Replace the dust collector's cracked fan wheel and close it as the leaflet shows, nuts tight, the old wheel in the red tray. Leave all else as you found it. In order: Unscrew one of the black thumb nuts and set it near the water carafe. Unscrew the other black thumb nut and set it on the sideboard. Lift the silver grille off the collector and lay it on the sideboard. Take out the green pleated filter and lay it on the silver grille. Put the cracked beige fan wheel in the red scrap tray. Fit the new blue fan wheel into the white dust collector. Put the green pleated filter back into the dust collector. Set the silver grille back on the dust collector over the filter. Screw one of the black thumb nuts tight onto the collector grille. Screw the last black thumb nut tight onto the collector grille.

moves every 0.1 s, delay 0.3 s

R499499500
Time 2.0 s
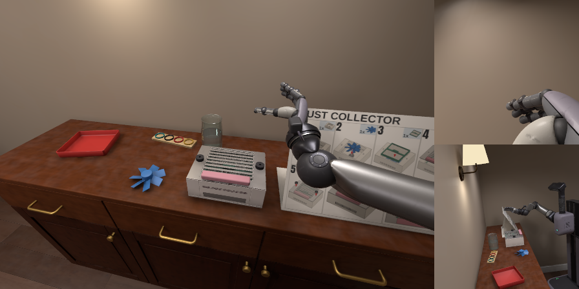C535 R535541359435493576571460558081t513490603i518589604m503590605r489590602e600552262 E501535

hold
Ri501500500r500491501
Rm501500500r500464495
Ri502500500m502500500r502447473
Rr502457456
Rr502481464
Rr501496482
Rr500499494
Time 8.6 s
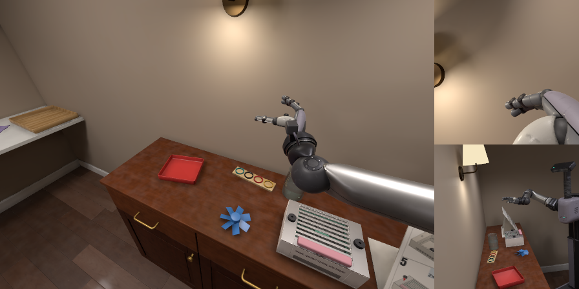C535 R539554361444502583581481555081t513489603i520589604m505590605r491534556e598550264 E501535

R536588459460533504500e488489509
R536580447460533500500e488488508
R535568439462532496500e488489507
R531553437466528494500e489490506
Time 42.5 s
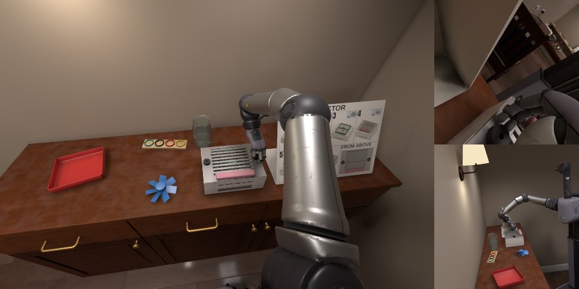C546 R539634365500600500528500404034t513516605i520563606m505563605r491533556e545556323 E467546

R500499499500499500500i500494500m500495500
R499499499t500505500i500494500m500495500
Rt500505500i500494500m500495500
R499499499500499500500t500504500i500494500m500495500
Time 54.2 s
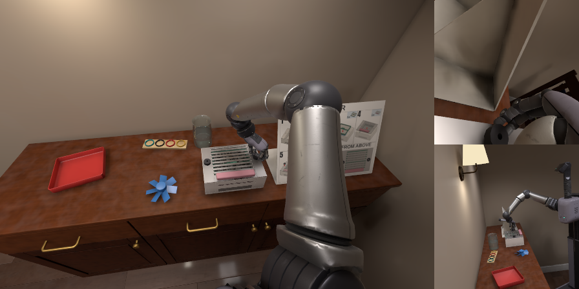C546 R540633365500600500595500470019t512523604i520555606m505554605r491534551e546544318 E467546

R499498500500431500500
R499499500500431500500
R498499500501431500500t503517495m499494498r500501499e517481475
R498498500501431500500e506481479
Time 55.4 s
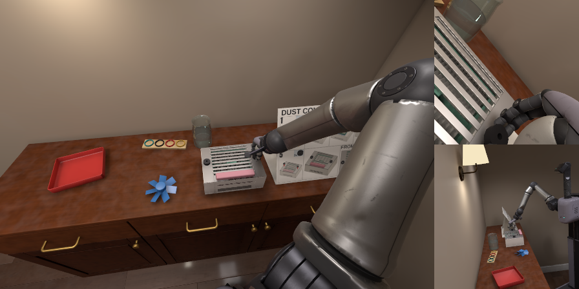C546 R539633365500600500489500599019t513523604i520555606m505554605r491536547e563531300 E467546

R499499499500506500500t500499500i500501500m500501500
R499499499500512500500t500498500i500502500m500502500
R499499500500530500500t500497500i500503500m500503500
R499499500500549500500t501496500i500504500m500504500
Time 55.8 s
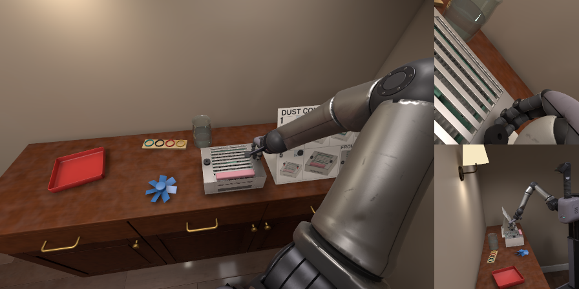C546 R539633365500600500490500600020t513523604i520555606m505555605r491536547e563531300 E467546

R499499500500562500500t500494500i500506500m500506500r500499504
R499499500500566499500t500496500e449501520
R499500499500567499500t500498500r500499505
R499500498500568500500i500500499m501501500r500499504
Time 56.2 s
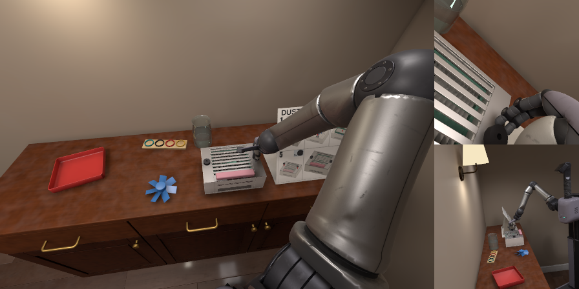C546 R539633365499600500521500598027t513519604i520559606m505558605r491536547e555529303 E467546

R499500497500568501500r500499504
R498500497499568501500
R498500497499568501500
R499500498499568500500
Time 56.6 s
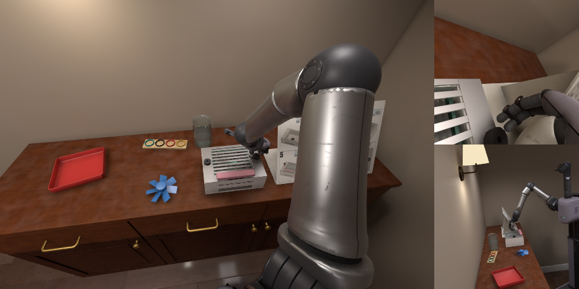C546 R540633366500600501585499552035t513516604i520563606m505563605r491534553e541531310 E467546

R499500498499567500500
R499500498500567500500
R499499499500567501500e519537515
R499499499500563501500e530536510
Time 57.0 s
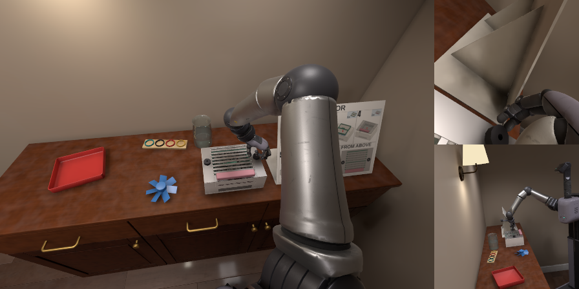C546 R540633365500600501593500463034t513516604i520562605m506563605r491534555e537544319 E467546

R501499499500545501500
hold
R500498498
hold
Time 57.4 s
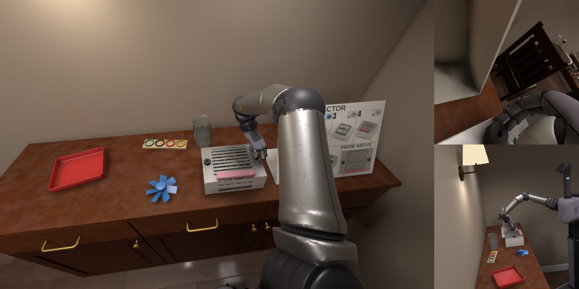C546 R539633365500600500539500408034t513516604i520562605m506563605r491534555e544555323 E467546

hold
Rt500504500i500497500m500496500
Rt500505500i500496500m500495500
R500499499499499499500m500495500
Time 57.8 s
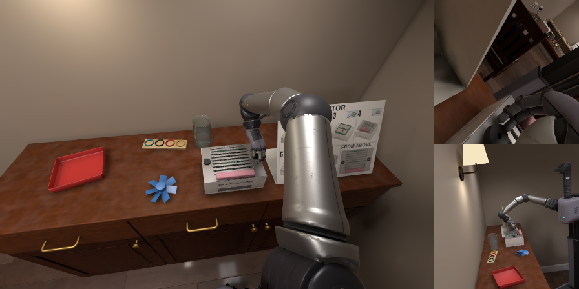C546 R539633365500600501528501404034t513516604i520562605m506563605r491534555e545555323 E467546

Rt500504500i500496500m500495500
R499499499t500504500i500496500m500495500
R499500499500499500500m500495500
Rt499499500m500500499
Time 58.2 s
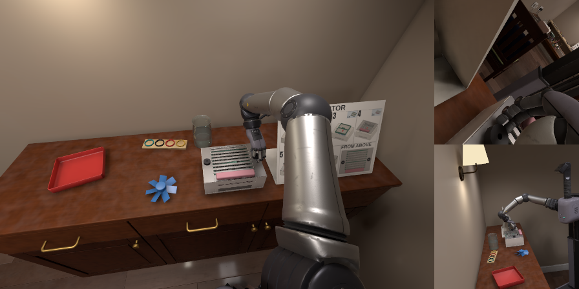C546 R540633365500600500528500404026t513520604i520559605m506558605r491534555e544556323 E467546

R499500499501495500500t500506499m499496499
R499499499501476500500t501513497i499496499m499494497r500500498
R499499499500454500500t501515496i499495498m499492497
R499499499500438500500i499494498r500500497
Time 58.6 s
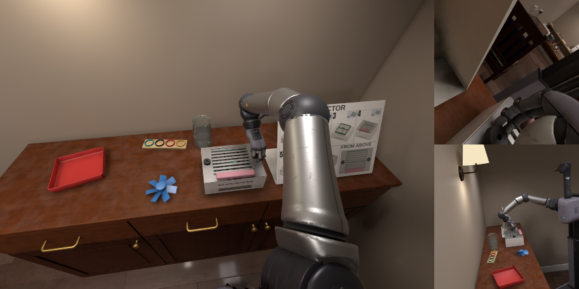C546 R539633365500600500529499404023t513521605i520556605m506556605r491534555e544556323 E467546

R499498499500432500500t499511497i500495499m500493498
R500498499500431500500t498512497i500494499r500500498
R500499499500430500500t498514496i499493498m501491497r500500498
R500499499500431500500t499516495i499493498r500500498
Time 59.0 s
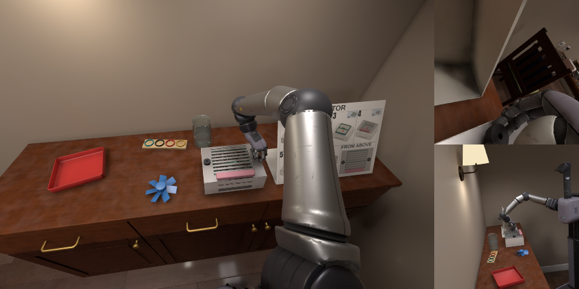C546 R540633365500600500574500433019t515524604i520555605m504555605r491534553e544548320 E467546

R500499499500431500500r500500498
R499499499500431500500r500501498
R499499499500431500500m499491497r500501498e531482474
R499499499501431500500
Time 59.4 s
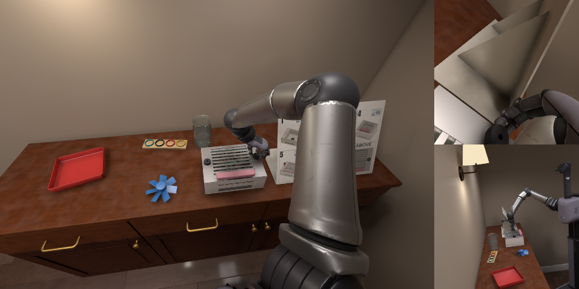C546 R540633365500600500600500501019t514523604i520554605m505555605r491534551e548541316 E467546

R499499500501431500500e514479474
R499499500501431500500r500501499e504480478
R499498499500434499500
R499499498499454499500
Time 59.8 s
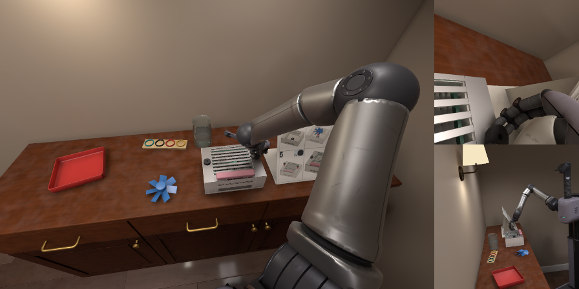C546 R540633365500600500566500575019t514523604i520554605m505554605r491535548e558535307 E467546

hold
R500499499500493500500
Rt499514496i499496499m500492497r500501499
Rt498511497i499497499m500493497
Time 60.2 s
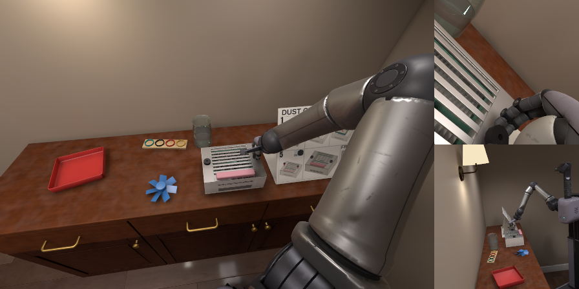C546 R539633365500600500492500600019t513523604i520554605m505555606r491536547e562530300 E467546

Rt499508498i499498500m500495498
R499499499500502500500t500503500i500499500m500498500r500499500
R499499500500503500500t501499500i501500500m500501500r500499501
R499500499500506500500t501498500i500501500m500501500
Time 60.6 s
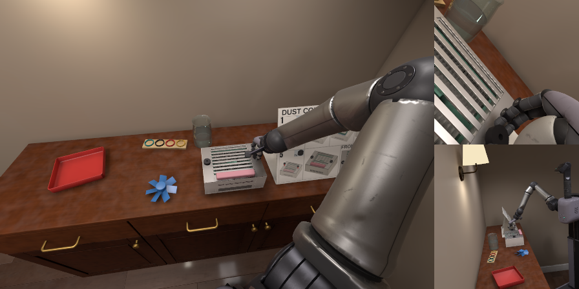C546 R539633365500600500489500599019t513523604i520555605m505555606r491537547e563530300 E467546

R499500499500511500500t500497500i500503500m500503500
R499499500500527500500t500496500i500504500m500504500
R500499500500544500500t500495500i500506500m500506499r500499503e464493513
R499499500500556499500i500504500r500498505
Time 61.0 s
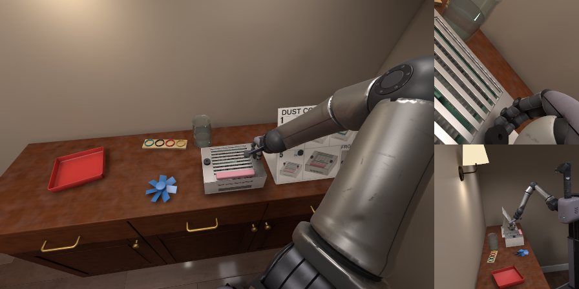C546 R539633365500600500494500600023t513521605i520556605m505557606r491536547e562530301 E467546

R499499499500560499500t500498500r500498505e456500518
R499500499500561499500i500501500r500499505
R499500498500561500500
R499500498500561500500
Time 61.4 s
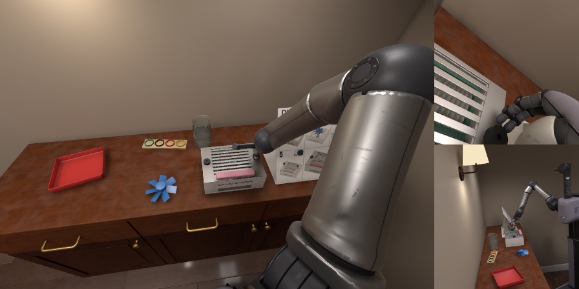C546 R540633365500600500544500590033t513516605i520562605m505563605r491534551e548528306 E467546

R498500498500557500500m501499500
R498500498500540500500
R499500498499521500500
hold
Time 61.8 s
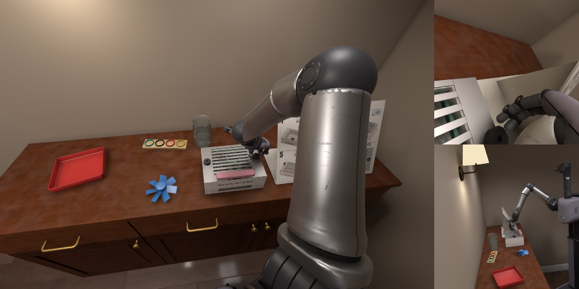C546 R540633365500600500589500545034t513516605i520562605m505563605r491533555e541532310 E467546

R500499498
hold
Rt500505500i500496500m500496500
R500498499501499500500m500495500
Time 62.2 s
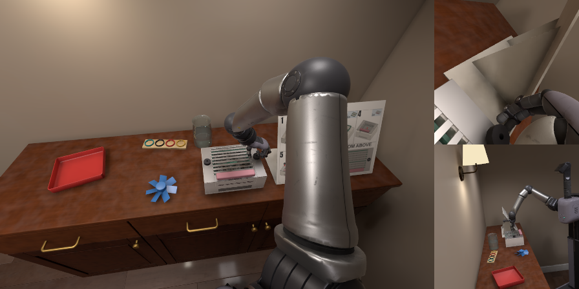C546 R539633365500600500599500510034t513516605i520562605m506562605r491534555e538536314 E467546

R500498499t500505500i500495500
Rt500505500i500495500m500495500
R499499499500499500500t499504500i500496500m500495500
Rt499500500i500495500m500495500
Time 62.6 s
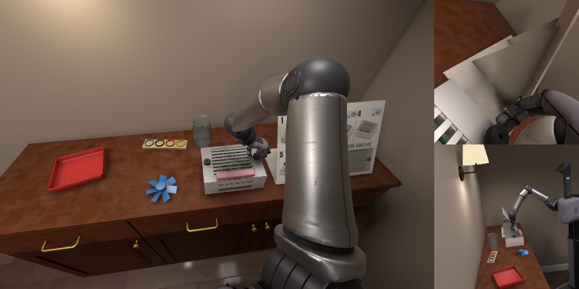C546 R539633365500600500599500511028t513519605i520559605m506559605r491534555e538536314 E467546

R499500499500499500500t500504499i499499500m499499500
R500500499500499500500t501511497i499497499m499496498r500501499
R499500499500495500500t502517495i499494498m499493497r500500497
R500499499500478500500t502517495i499492498m500492497
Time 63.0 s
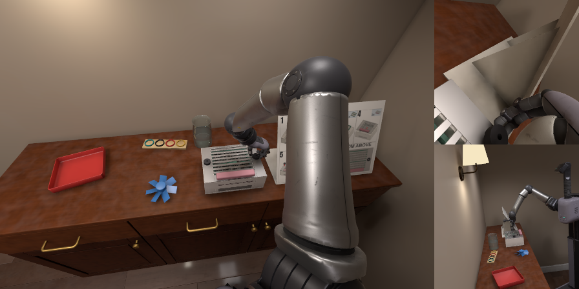C546 R540633365500600500599500512022t513521605i521555606m506555606r491534555e538535314 E467546

R500499499500458500500t501517495i499492498m500491497r500500498
R500499499500443500500r500500498
R500499499500437500500r500500498
R499499499500436500500r500500498
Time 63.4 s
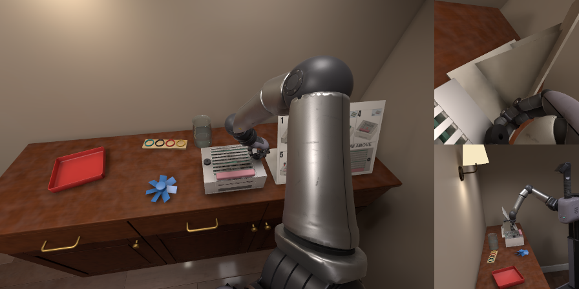C546 R540633365500600500598500520019t513524604i520555605m505555605r491534553e539535313 E467546

R499499499500436500500
R499499499500436500500r500501498
R500499498500440500500
R500499498500458500500
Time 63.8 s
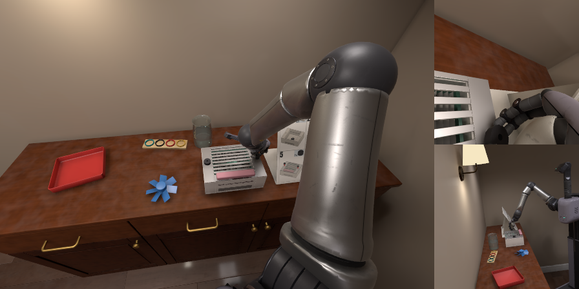C546 R540633366500600500561500579019t513523604i520554605m505555605r491534550e546529307 E467546

R500498499500478500500r500501498
R499497499
hold
hold
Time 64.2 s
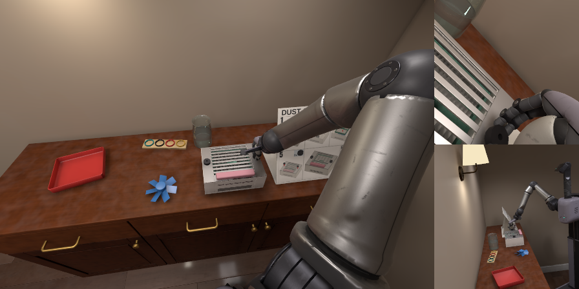C546 R539633365500600500495500600019t513523604i520554605m505555605r491535548e560529301 E467546

hold
R498488501502501500500
R496478503504503500500
R489478510512507501500
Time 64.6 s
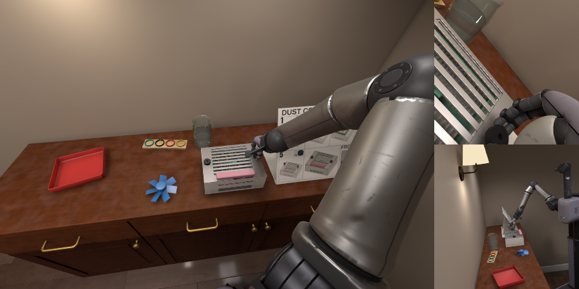C546 R539632365500600500489500599019t513523604i520554605m505555605r491536547e562529300 E467546

R481485517521511502500e520515503
R475493523527513504500e521528515
R471495527530514506500e513534525
R466496531527514507500e504538532
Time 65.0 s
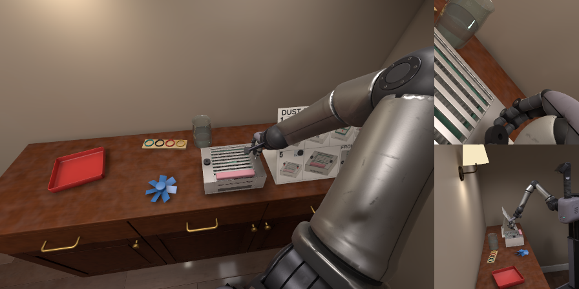C546 R538627366500600505492495600019t513523604i520554605m505555605r491536547e561527298 E467546

R464496535520513507500e491535534
R466498539503509503500e472517529
R468501539486504500500
R470501534477499498500
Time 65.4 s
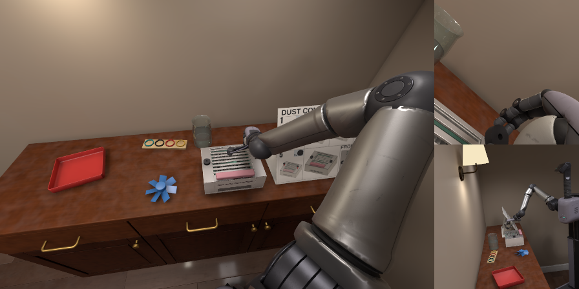C546 R528625376497593537509463593019t513523604i520554605m505555605r491536547e566538305 E467546

R472501529475497498500e443488512
R474503525477497499500e452500513
R476513524479497500500e465518518
R481527519483498500500e477532521
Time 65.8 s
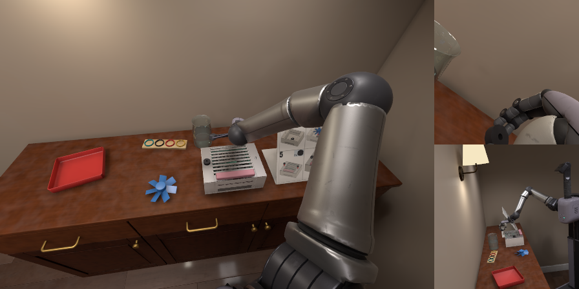C546 R518625390499595530517471594019t513523604i520554605m505555605r491536547e553540313 E467546

R489545511489498500500e482537520
R496554504
R499555500
R499548498
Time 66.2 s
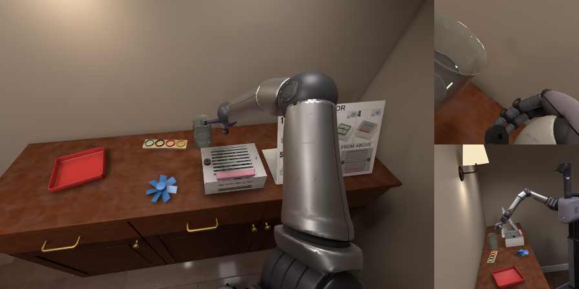C546 R510630398500600504513496599019t513523604i520554605m505555605r491536547e539544319 E467546

R500537498
R500525499
R500513499
hold
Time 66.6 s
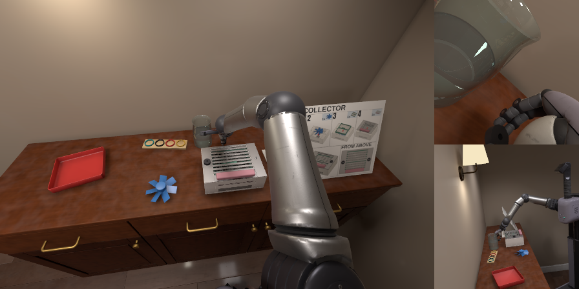C546 R509649399500600500512500599019t513523604i520554605m505555605r491536547e532556324 E467546

hold
hold
hold
Rt500510498i499495499m500495498
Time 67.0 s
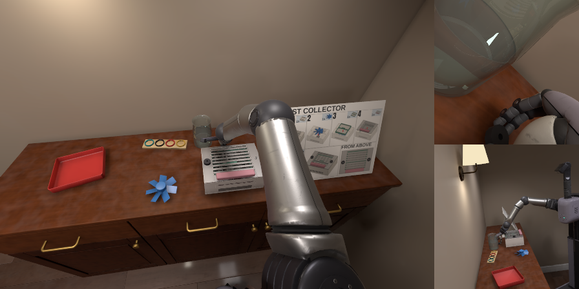C546 R509655399500600500513500599019t513523604i520554605m505555605r491536547e530560326 E467546

R500499499500501500500t500502500i500499500m500499500
Rt500499500i500501500m500501500
R500498499t500498500i500503500m500503500
R500497499t500497500i500504500m500504500
R500493499t500494500i500507500m500506500r500500501
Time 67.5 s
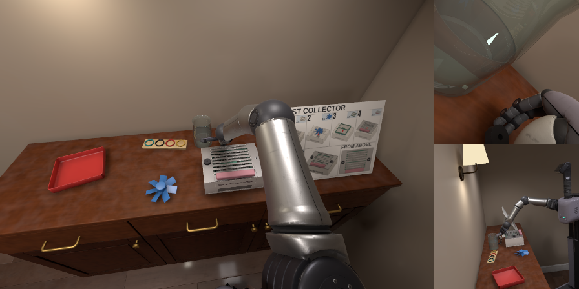C546 R509655399500600500513500599021t513522605i520555606m505556606r491536547e530560326 E467546

R500482499m500505500r500499504
R499469498500501500500r500498505
R499453498501502500500r500498505
R498443495502506501500r500499505
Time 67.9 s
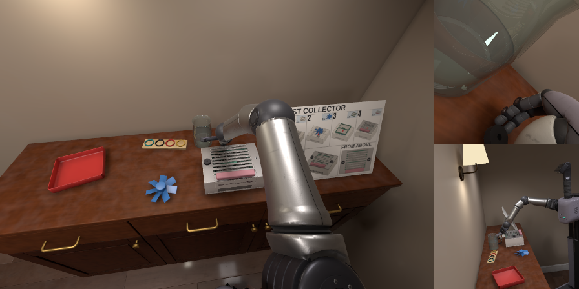C546 R509654399500600500513500599030t513518605i520561606m505561606r491536547e531559325 E467546

R496442489506519503500
R494448481510534505500e481458479
R492462476514546508500
R490475474515552511500
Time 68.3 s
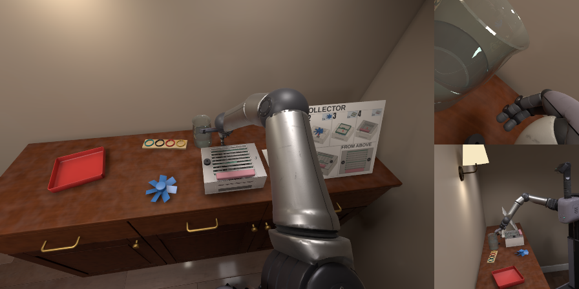C546 R508641398500600501516499599035t513515605i520563606m505563606r491533553e534551322 E467546

R490487474515554514500
R491494474514554517500
R491497473513553520500
R490498472511553523500e486499497
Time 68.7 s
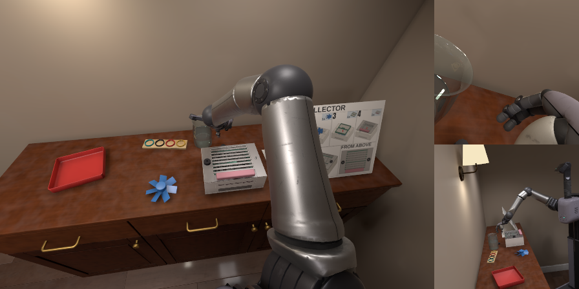C546 R506627392495599516560490580035t513515605i520563606m505563606r491533555e527539316 E467546

R489498472506555524500
R488499472500557525500
R488501472493557524500
R488502473487556523500
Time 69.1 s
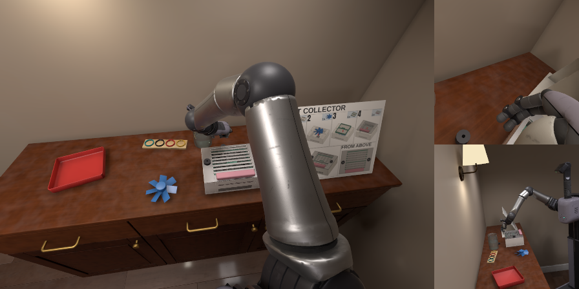C546 R502625383489591539598504519035t513515605i520563606m505563606r491533555e519537314 E467546

R488502475482555519500
R488502476479553516500
R487503477478553512500e515535518
R488503478479553510500e522539520
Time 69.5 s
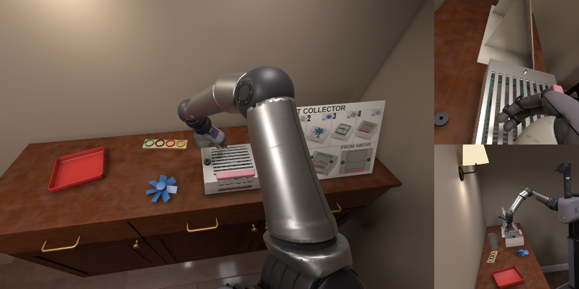C546 R499625375490591541587528460035t513515605i520563606m505563606r491533555e521540316 E467546

R490503479480553506500e528540517
R492502480481551504500e530536513
R493502482484544501500e527530509
R494501486488535500500e524522505
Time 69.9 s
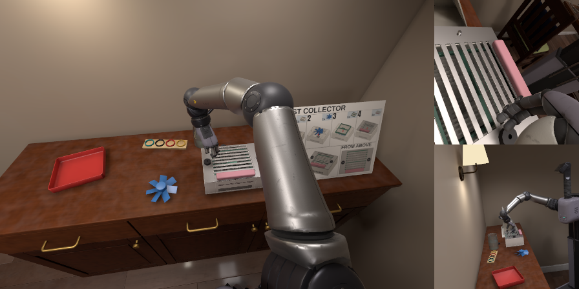C546 R495626365496598519532520407035t513515605i520563606m505563606r491533555e529554324 E467546

R496500491493521499500e515514503
R498500495
hold
hold
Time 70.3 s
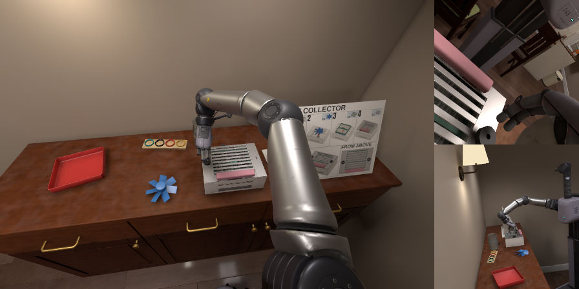C546 R492627359500600502482502402035t513515605i520563606m505563606r491533555e537562326 E467546

hold
R499507499
R499514498
R499519498499500500500
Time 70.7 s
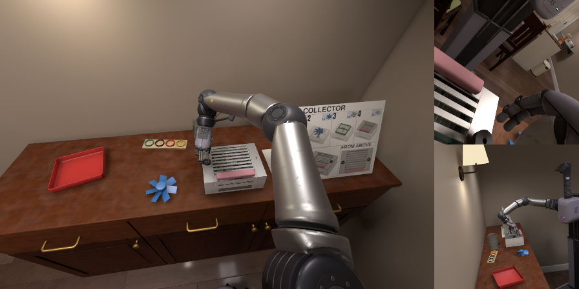C546 R492627358500600500477500403035t513515605i520563606m505563606r491533555e537563326 E467546

R500517499e500514502
R500512499e502512501
hold
hold
